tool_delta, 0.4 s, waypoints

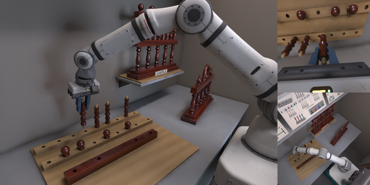R -218 332 659, -18 97 17, -74 -1 -67, 24. Base. Camera 494, 2 36 93, 100 -6 0

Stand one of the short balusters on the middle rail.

R526352446501501500476 B500500500
